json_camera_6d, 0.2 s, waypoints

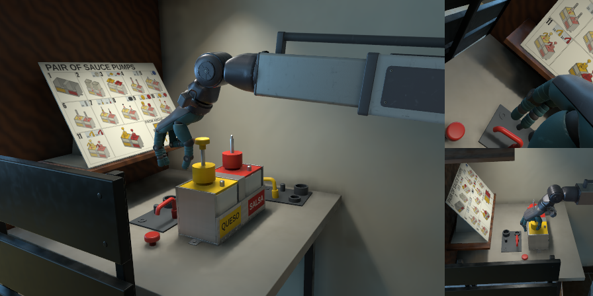R -109 31 777, 3 97 22, -85 -9 52, 47, tips 15 17 122, 24 79 122, 6 79 123, -9 32 78, -18 32 70. Base. Camera 388, -3 -98 -22
{"arm": {"position": [-0.109, 0.031, 0.777], "rotation": [-0.528, 0.206, -0.824, -0.849, -0.090, 0.521], "gripper": 0.047, "thumb": [0.015, 0.017, 0.122], "index": [0.024, 0.079, 0.122], "middle": [0.006, 0.079, 0.123], "ring": [-0.009, 0.032, 0.078], "little": [-0.018, 0.032, 0.070]}, "base": [0.000, 0.000, 0.000]}

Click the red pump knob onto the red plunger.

{"arm": {"position": [-0.133, 0.086, 0.780], "rotation": [-0.528, 0.203, -0.825, -0.849, -0.097, 0.520], "gripper": 0.047, "thumb": [0.015, 0.017, 0.121], "index": [0.024, 0.079, 0.123], "middle": [0.006, 0.079, 0.123], "ring": [-0.009, 0.032, 0.078], "little": [-0.018, 0.033, 0.071]}, "base": [0.000, 0.000, 0.000]}
